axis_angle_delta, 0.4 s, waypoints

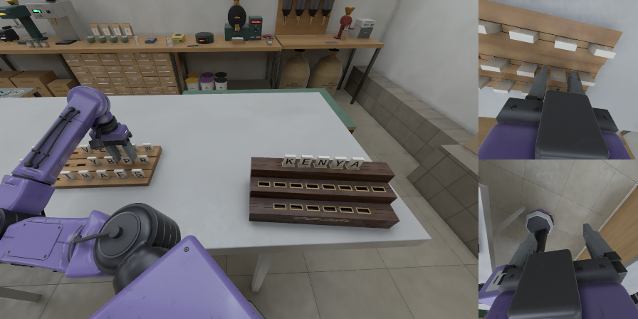R 431 -519 1387, 0 0 -100, -17 -99 0, 94. L 136 660 1105, 0 0 -100, 74 -68 0, 42. Base. Head 45 46. Camera 107 58 1555, 49 49 -72, 71 -71 0

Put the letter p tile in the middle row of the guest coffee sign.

right position: 0.0 -0.1 0.0
left position: 0.0 0.0 -0.2; rotation: 0.11 0.10 0.99 0.5; gripper: 1.4
base: 0.0 0.0 0.0
head: -0.2 -0.1
